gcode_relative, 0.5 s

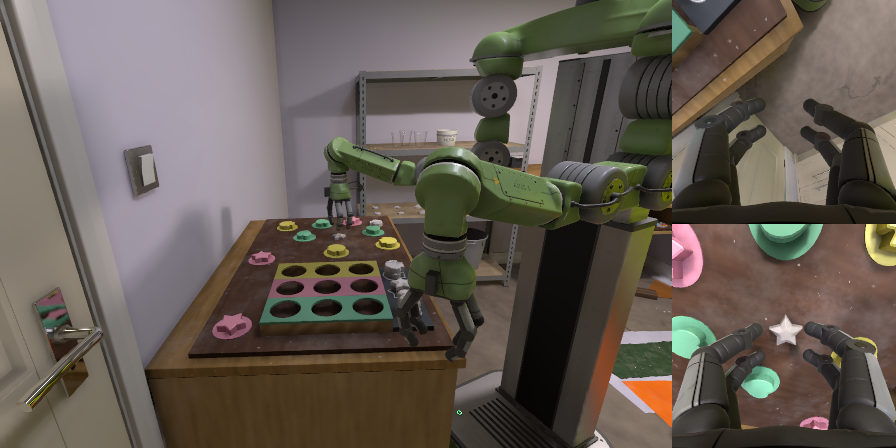R 428 -492 67, 0 0 -100, 7 100 0, 46, tips 18 -31 146, 18 31 147, -18 31 147, -18 -31 146. L 581 196 105, 0 0 -100, -51 86 0, 41, tips 19 29 146, 18 -29 147, -18 -30 147, -18 29 147. Base. Camera 903 541 456, -39 -86 -33, -91 42 -3

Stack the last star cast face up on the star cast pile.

T1 G91 G1 X2.8 Y3.3 Z-35.6 A-0.4 B-0.1 C0.0 S45.8
T2 G91 G1 X0.0 Y0.0 Z0.0 A0.0 B0.0 C0.0 S41.0
